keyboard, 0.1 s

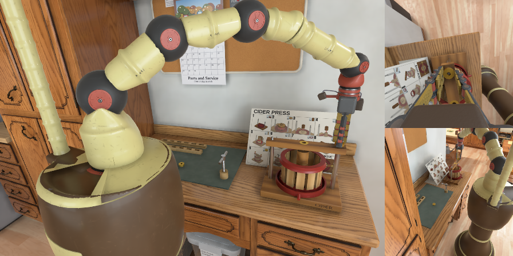R 519 442 802, -1 100 1, -52 0 -86, 30. Base. Camera 699, -4 39 92, 100 9 0

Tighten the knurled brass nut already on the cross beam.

> e11 x10
